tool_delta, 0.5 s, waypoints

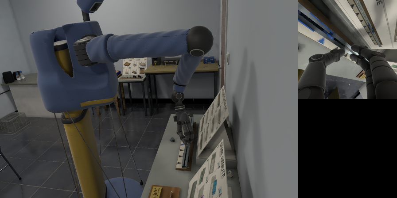R 145 715 1096, 8 91 -40, 41 -40 -82, 15, tips 0 -18 175, 15 20 178, -15 18 178. Base. Camera 798, -4 37 93, 99 10 0

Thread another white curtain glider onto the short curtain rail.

R496513470501501500506t500496502i500500500m500502500 B500500500
